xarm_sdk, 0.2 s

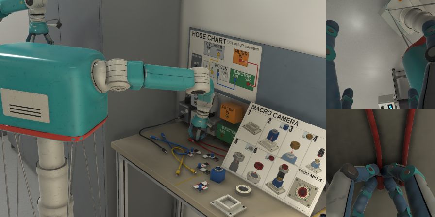R 488 -482 15, 9 15 -98, -18 97 13, 13, tips 0 -12 123, 9 0 121, 0 14 122, -15 0 123. L 239 179 428, 0 -1 -100, 0 -100 1, 126, tips 0 73 123, 73 0 123, 0 -73 123, -73 0 123. Camera -1181 -843 835, 88 28 -37, 32 -95 3
right.set_servo_cartesian([488.0, -482.3, 15.0, 172.3, 6.4, -170.3])
right.set_gripper_position(85)
right.move_thumb(0.0, -12.1, 122.7)
right.move_index(8.7, 0.0, 121.2)
right.move_middle(0.0, 13.9, 122.4)
right.move_ring(-15.2, 0.0, 122.9)
left.set_servo_cartesian([239.0, 179.0, 428.0, 179.7, -0.2, 0.1])
left.set_gripper_position(850)
left.move_thumb(0.0, 72.7, 123.1)
left.move_index(72.8, 0.0, 123.1)
left.move_middle(0.0, -72.8, 123.1)
left.move_ring(-72.8, 0.0, 123.1)

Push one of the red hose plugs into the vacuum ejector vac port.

right.set_servo_cartesian([487.0, -482.8, 12.7, 172.4, 6.3, -170.3])
right.set_gripper_position(156)
right.move_thumb(0.0, -21.1, 122.7)
right.move_index(20.7, 0.0, 123.2)
right.move_middle(0.0, 20.9, 123.4)
right.move_ring(-21.2, 0.0, 122.9)
left.set_servo_cartesian([239.5, 178.7, 427.9, 179.7, -0.2, 0.1])
